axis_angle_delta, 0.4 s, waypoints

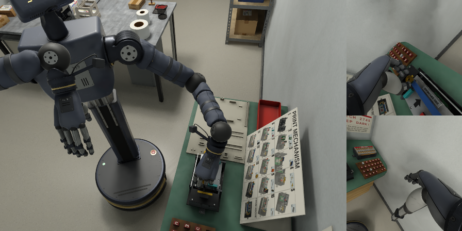R 434 73 476, 0 0 -100, 100 0 0, 96, tips 15 -12 123, 21 106 124, 4 106 125, -13 107 122, -28 104 102. L 507 392 136, 4 -4 -100, -73 68 -5, 21, tips 15 -29 124, 24 -65 126, 6 -65 125, -10 -40 66, -21 -39 60. Base. Camera 861 270 1020, -61 7 -79, 22 97 -8

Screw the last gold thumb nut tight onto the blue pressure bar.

right position: 0.0 0.1 0.0
left position: 0.0 -0.2 0.0; rotation: 0.00 0.01 1.00 36.7; gripper: 3.3; thumb: 0.0 0.6 0.0; index: 0.0 -0.6 0.0; middle: 0.0 -0.6 0.0; ring: 0.0 0.0 0.1; little: 0.0 0.0 0.0
base: 0.0 0.0 0.0
